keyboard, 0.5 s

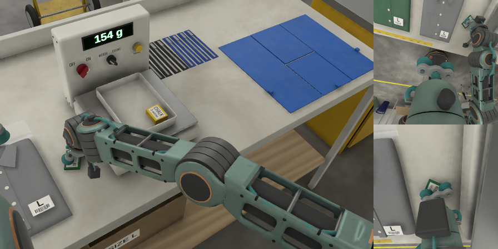R -217 832 593, -26 92 30, 71 -3 70, 40. L -280 505 373, 0 100 1, 82 0 57, 40. Camera 842, 7 75 65, 100 -9 0

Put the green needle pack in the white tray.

R> d27 f4 s45 k11 l10
